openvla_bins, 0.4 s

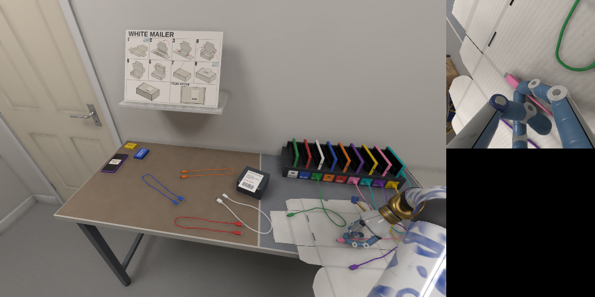R 451 327 728, -56 68 47, 83 41 38, 11, tips 0 28 100, 6 1 143, -8 2 143. Base. Camera 722, 0 -80 -60

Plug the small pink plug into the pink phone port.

128 118 121 128 128 128 0 128 128 129 128 128 128 128 128 128 128 128 128
